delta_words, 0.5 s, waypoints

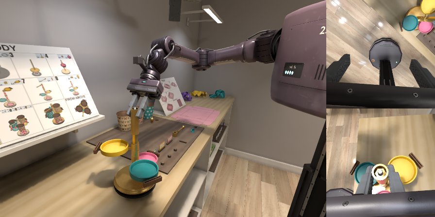R -83 175 506, -29 75 -60, -90 0 44, 25. L 25 -78 286, 0 100 0, -12 0 99, 110. Base. Camera 443, 1 29 96, 100 -4 0

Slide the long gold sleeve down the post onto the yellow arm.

R down 37 tipaway 0 close 25 L right 0 tipaway 0 B500500500
